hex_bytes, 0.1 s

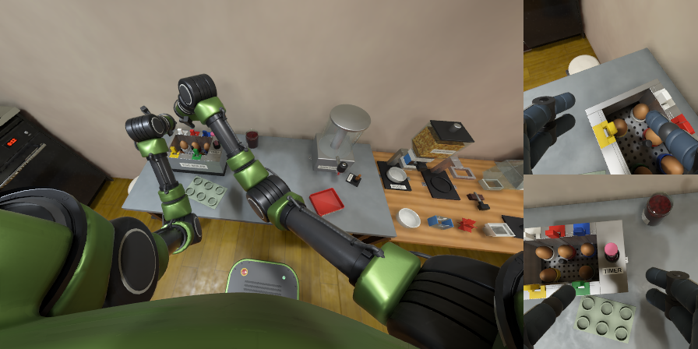R -231 482 524, 3 92 38, 100 0 -9, 69, tips 0 -44 145, 12 42 146, -12 42 146. L -425 536 536, -54 74 39, 58 0 81, 69, tips 0 44 145, 12 -43 147, -12 -43 147. Base. Camera 808, 0 85 53, 100 0 0

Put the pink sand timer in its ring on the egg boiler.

7FE8047FB800800800722800800800800800800800800800800804805800800800721800800800800800800800800800800800800
